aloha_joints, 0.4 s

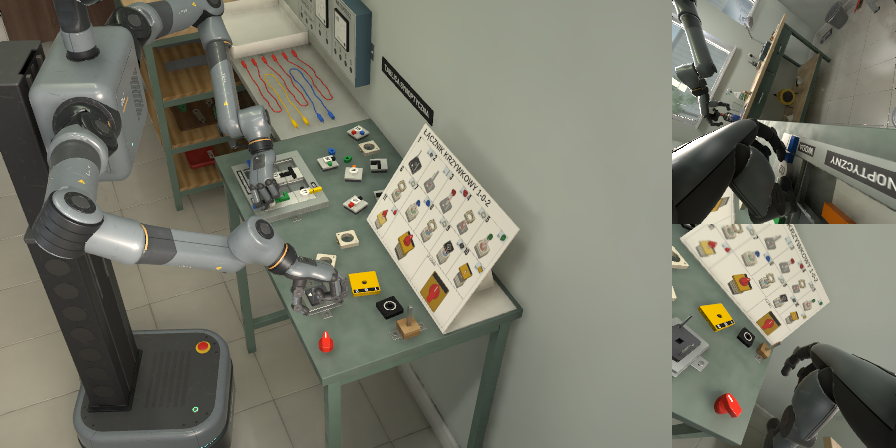R joints 41 101 -76 121 17 -34 66, 541 -402 143, 17 -31 -93, 97 22 10, 39, tips 17 8 116, 27 84 117, 6 44 75, -13 40 67. L joints 53 70 -99 125 36 -8 -15, 415 67 23, 37 -17 -91, 19 98 -11, 9, tips 17 -27 108, 25 -63 109, 6 -44 67, -13 -42 60. Torso joints 769. Camera 538 -1415 1292, 2 74 -67, 100 -4 -1
[0.925, 1.228, -1.732, 2.180, 0.634, -0.141, -0.263, 0.10, 0.017, -0.027, 0.108, 0.025, -0.063, 0.109, 0.006, -0.044, 0.067, -0.013, -0.042, 0.060, 0.717, 1.763, -1.322, 2.120, 0.296, -0.587, 1.150, 0.41, 0.017, 0.008, 0.116, 0.027, 0.084, 0.117, 0.006, 0.044, 0.075, -0.013, 0.040, 0.067, 0.769]

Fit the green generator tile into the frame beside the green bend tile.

[0.927, 1.228, -1.733, 2.180, 0.636, -0.141, -0.262, 0.15, 0.017, -0.024, 0.108, 0.025, -0.067, 0.109, 0.006, -0.044, 0.067, -0.013, -0.042, 0.060, 0.717, 1.763, -1.322, 2.120, 0.297, -0.587, 1.150, 0.40, 0.017, 0.008, 0.116, 0.027, 0.084, 0.117, 0.006, 0.044, 0.074, -0.013, 0.040, 0.066, 0.769]
